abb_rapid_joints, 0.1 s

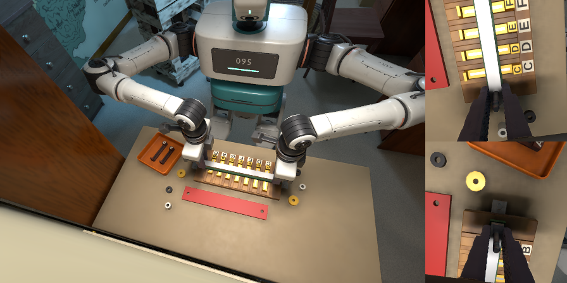R joints 102 28 -93 106 -79 89 -12, 410 -82 53, 0 0 -100, -100 0 0, 18. L joints 110 42 -103 112 -76 85 -22, 411 165 53, 0 0 -100, -100 0 0, 18. Torso joints 249. Base. Camera 704 79 715, -49 -19 -85, -25 97 -7
T_ROB_R: MoveAbsJ [101.8,28.4,-93.2,106.3,-79.3,89.4,-12.2], vmax, fine, tool0;
T_ROB_R: g_MoveTo 18.3;
T_ROB_L: MoveAbsJ [109.7,42.1,-102.7,112.2,-76.2,85.4,-22.4], vmax, fine, tool0;
T_ROB_L: g_MoveTo 18.3;
Set_torso [249.3];
Set_base [0.0,0.0,0.0];

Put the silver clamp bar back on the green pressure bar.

T_ROB_R: MoveAbsJ [101.3,28.4,-93.5,106.6,-79.9,88.9,-11.9], vmax, fine, tool0;
T_ROB_R: g_MoveTo 0.4;
T_ROB_L: MoveAbsJ [109.5,42.1,-103.4,112.4,-76.7,84.6,-22.2], vmax, fine, tool0;
T_ROB_L: g_MoveTo 0.4;
